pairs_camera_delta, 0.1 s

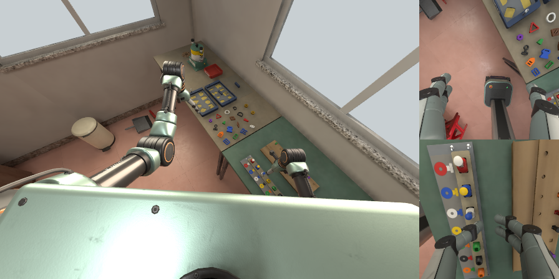R 356 176 792, 4 44 90, 87 -46 19, 18, tips 0 -18 146, 12 17 147, -12 17 147. L -137 -156 751, 0 47 88, 100 4 -2, 126, tips 0 75 145, 12 -74 147, -12 -74 147. Base. Camera 853, 0 -47 -88

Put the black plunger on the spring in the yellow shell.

R: position x=+56 y=-12 z=+7 rotation rx=-0.1 ry=-0.5 rz=-0.8 thumb thumb_x=+0 thumb_y=-1 thumb_z=+0 index index_x=+0 index_y=+1 index_z=+0 middle middle_x=+0 middle_y=+0 middle_z=+0 | L: position x=+1 y=+0 z=+0 | base forward=+0 left=+0 turn_left=+0.0
